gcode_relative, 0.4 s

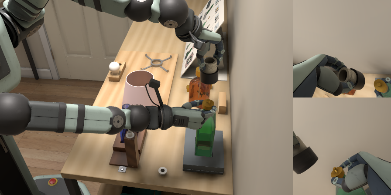R 662 244 988, 25 95 -20, 97 -25 -1, 14, tips 13 22 104, 13 59 105, 5 38 53, -8 36 46. L 646 287 1096, 7 4 -100, -46 -89 -7, 31, tips 13 -17 104, 20 -60 106, 5 -61 105, -8 -36 47. Base. Camera 829 -372 1545, -38 67 -64, 89 46 -5

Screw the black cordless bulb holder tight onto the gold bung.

T1 G91 G1 X0.5 Y-0.4 Z0.0 A0.0 B0.0 C0.0 S0.0
T2 G91 G1 X13.5 Y-31.5 Z-23.3 A-1.6 B3.4 C3.1 S16.2
